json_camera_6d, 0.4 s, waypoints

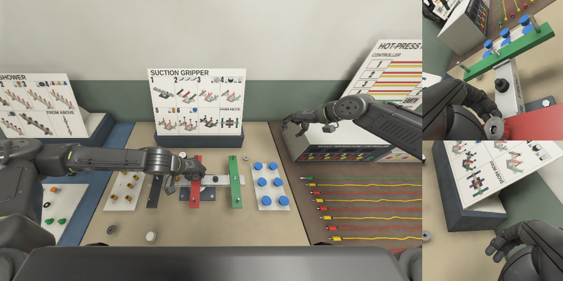R 327 -39 572, 0 62 79, -64 -60 47, 40, tips 13 13 105, 20 65 106, 5 65 105, -9 34 55, -18 33 50. L -61 147 558, -1 62 79, -91 32 -27, 23, tips 13 -23 104, 20 -57 105, 5 -59 105, -8 -34 52, -18 -33 47. Base. Head 0 52. Camera 650, 0 -61 -79
{"right": {"position": [0.327, -0.039, 0.572], "rotation": [-0.765, 0.506, -0.399, -0.644, -0.604, 0.469], "gripper": 0.040, "thumb": [0.013, 0.013, 0.105], "index": [0.020, 0.065, 0.106], "middle": [0.005, 0.065, 0.105], "ring": [-0.009, 0.034, 0.055], "little": [-0.018, 0.033, 0.050]}, "left": {"position": [-0.061, 0.147, 0.558], "rotation": [0.421, 0.718, -0.555, -0.907, 0.325, -0.268], "gripper": 0.023, "thumb": [0.013, -0.023, 0.104], "index": [0.020, -0.057, 0.105], "middle": [0.005, -0.059, 0.105], "ring": [-0.008, -0.034, 0.052], "little": [-0.018, -0.033, 0.047]}, "base": [0.000, 0.000, 0.000], "head": [-0.002, 0.909]}

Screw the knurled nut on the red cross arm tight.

{"right": {"position": [0.328, -0.039, 0.572], "rotation": [-0.765, 0.505, -0.400, -0.644, -0.604, 0.469], "gripper": 0.040, "thumb": [0.013, 0.013, 0.105], "index": [0.020, 0.066, 0.105], "middle": [0.005, 0.065, 0.105], "ring": [-0.009, 0.034, 0.055], "little": [-0.017, 0.033, 0.050]}, "left": {"position": [-0.061, 0.143, 0.559], "rotation": [-0.463, 0.703, -0.539, -0.886, -0.369, 0.280], "gripper": 0.008, "thumb": [0.013, -0.034, 0.102], "index": [0.019, -0.052, 0.104], "middle": [0.005, -0.053, 0.104], "ring": [-0.008, -0.034, 0.050], "little": [-0.018, -0.033, 0.045]}, "base": [0.000, 0.000, 0.000], "head": [0.001, 0.907]}
